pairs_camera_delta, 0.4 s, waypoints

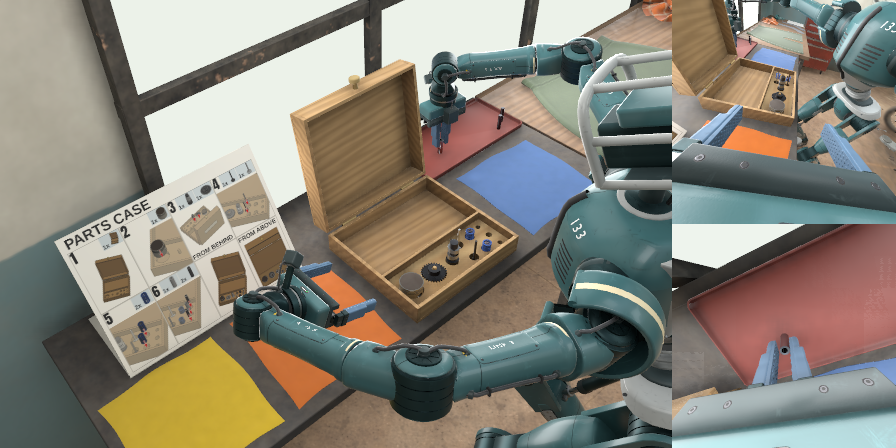R 266 -215 1739, 5 72 69, 85 -39 34, 17. L 19 112 1219, 72 -17 67, 65 51 -57, 110. Base. Camera 1907, -5 -72 -69

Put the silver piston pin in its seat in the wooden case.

R: position x=+0 y=-1 z=-1 grip=-17 | L: position x=-1 y=+0 z=+0 | base forward=+0 left=+0 turn_left=+0.0
